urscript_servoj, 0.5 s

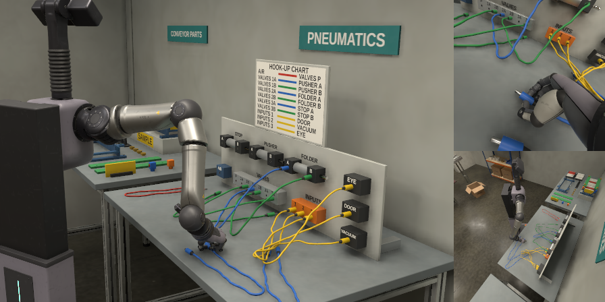R joints 149 71 -83 95 -93 71 57, 125 -499 848, 27 42 -87, 84 -54 0, 2, tips 15 27 90, 16 48 91, 5 37 60, -8 33 55. Torso joints 825. Base. Camera -1106 -1274 1488, 84 49 -23, 50 -86 1
servoj([2.5929, 1.2461, -1.4528, 1.6628, -1.6235, 1.2432, 0.9976])
rq_move(248)
set_thumb([0.015, 0.027, 0.090])
set_index([0.016, 0.048, 0.091])
set_middle([0.005, 0.037, 0.060])
set_ring([-0.008, 0.033, 0.055])
set_torso([0.825])
set_base([0.000, 0.000, 0.0000])

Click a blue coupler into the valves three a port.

servoj([2.5932, 1.2462, -1.4532, 1.6641, -1.6234, 1.2442, 0.9969])
rq_move(254)
set_thumb([0.016, 0.039, 0.084])
set_index([0.018, 0.036, 0.085])
set_middle([0.005, 0.037, 0.055])
set_ring([-0.008, 0.033, 0.051])
set_base([0.000, 0.000, 0.0001])
